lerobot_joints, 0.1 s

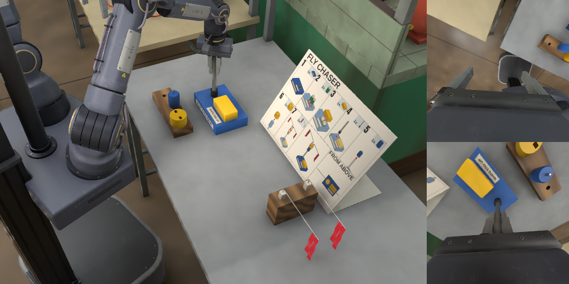R joints -36 56 -43 75 17 62 145, 564 -115 154, 0 0 -100, -55 83 0, 13. L joints -6 4 -6 104 -21 73 7, 382 281 292, 0 0 -100, 0 -100 0, 110. Torso joints 497. Base. Camera -291 -984 1109, 48 49 -73, 72 -69 1
{"right_j1.pos": -36.3, "right_j2.pos": 55.7, "right_j3.pos": -43.3, "right_j4.pos": 74.9, "right_j5.pos": 16.7, "right_j6.pos": 62.1, "right_j7.pos": 145.5, "right_grip.pos": 12, "left_j1.pos": -6.4, "left_j2.pos": 3.8, "left_j3.pos": -5.9, "left_j4.pos": 104.1, "left_j5.pos": -20.6, "left_j6.pos": 73.4, "left_j7.pos": 6.7, "left_grip.pos": 100, "t1.pos": 497.4, "forward.pos": 0.0, "left.pos": 0.0, "turn_left.pos": 0.0}

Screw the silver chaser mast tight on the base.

{"right_j1.pos": -36.3, "right_j2.pos": 55.4, "right_j3.pos": -43.3, "right_j4.pos": 75.0, "right_j5.pos": 16.8, "right_j6.pos": 62.0, "right_j7.pos": 145.3, "right_grip.pos": 25, "left_j1.pos": -6.4, "left_j2.pos": 3.9, "left_j3.pos": -5.9, "left_j4.pos": 104.1, "left_j5.pos": -20.6, "left_j6.pos": 73.3, "left_j7.pos": 6.7, "left_grip.pos": 100, "t1.pos": 497.6, "forward.pos": 0.1, "left.pos": 0.0, "turn_left.pos": 0.0}
